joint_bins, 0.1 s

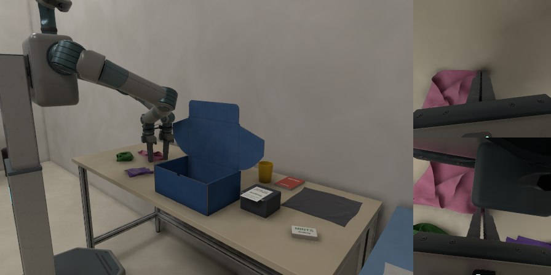R joints 66 13 -109 90 61 -62 96, 530 23 14, 7 10 -99, -14 -98 -11, 7. L joints 75 1 -120 61 89 -62 -123, 624 7 14, -3 11 -99, -15 -98 -10, 3. Torso joints 876. Base. Camera -204 -1446 528, 61 76 -23, 78 -62 0

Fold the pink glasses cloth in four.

128 128 128 128 128 128 128 15 128 128 128 128 128 128 128 2 128 128 128 128
